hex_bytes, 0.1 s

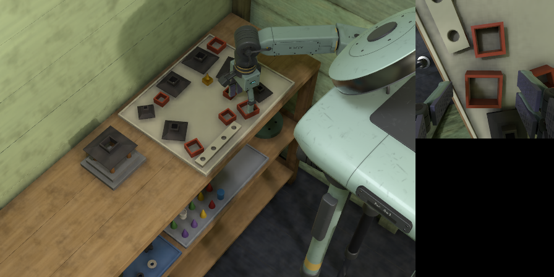R 97 1419 1170, -1 100 0, -50 -1 86, 70. Base. Camera 2247, -1 81 58, 100 1 0

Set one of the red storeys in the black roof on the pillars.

7B580083080080080069B800800800
